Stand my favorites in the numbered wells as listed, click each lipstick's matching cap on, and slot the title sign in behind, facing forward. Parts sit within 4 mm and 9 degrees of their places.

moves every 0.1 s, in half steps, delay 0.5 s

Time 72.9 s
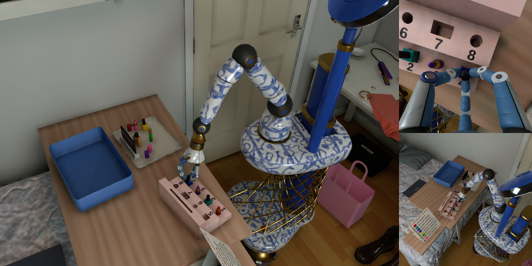C544 R492817509480593468453520586019t500481645i515509645m486508644e544693557

R500480500
R495462512498502501500t500498500i502501500m498501500
R485444528496504505500
R473446552491508509500i502501500m498501500
R461468577487514514500e506492585
R450490591483516515500
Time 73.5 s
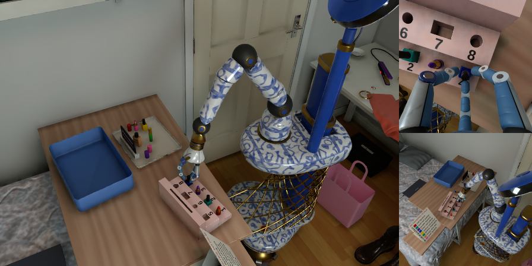C544 R492816509480593468453520586027t500478646i518511647m481510646e545693557

R447496597483518515500
R447496597485518515500
R449494596485518515500
R448494599487518514500
R450494598491518509500
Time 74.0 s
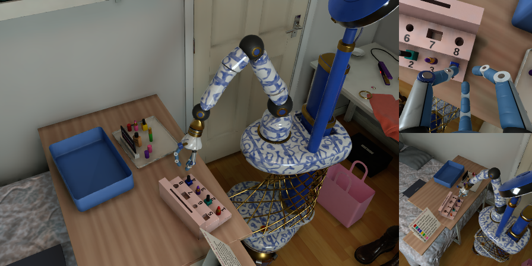C544 R486805520472589464457522588031t500476646i520512647m479512646e551688568

R449496596494518505500
R448496595496518502500
R446494596499518498500
R447494593500518496500
R447494593503518494500
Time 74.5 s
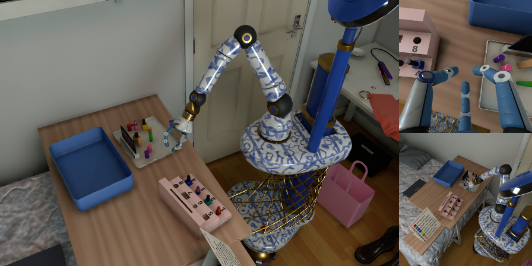C544 R471803545455579458468530590031t500476646i521512647m479512646e549695599

R447492593506518490500
R446490591510518488500
R446492591510518488500
R450502587508518489500
R455518575508516489500
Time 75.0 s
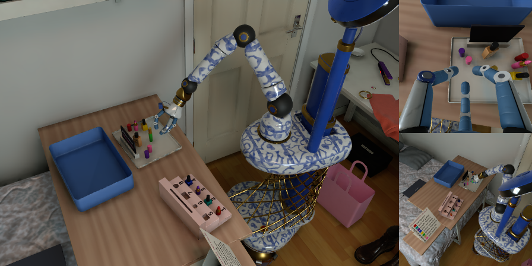C544 R457802571448577464483533593031t500476646i521512647m479512646e548698605

R469528552505510493500
R485532523503506496500
R498524505e492514511
R500512500
hold
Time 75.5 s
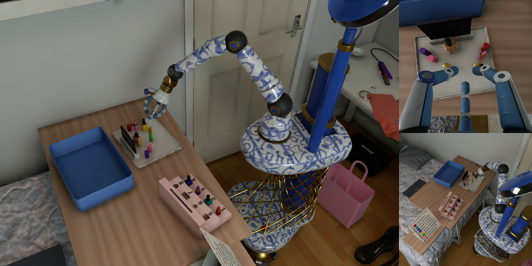C544 R442801596452584477502528596031t500476646i521512647m479512646e539702598

hold
hold
hold
R494508497
R488520495t500502500i499499500m502499500
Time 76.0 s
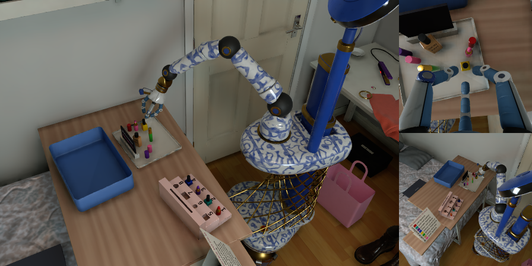C544 R438807603454587481508525596031t500476646i521512647m479512646e533708599

R483530493t500503499i495497498m504498499
R481536490t500502500i498499500m501500500
R482532491t500501500i498499500m502499500
R487526496t500505499i494497498m506497498
R494514497t500500501i499500500m501500500
Rt500504499i494497498m505497498
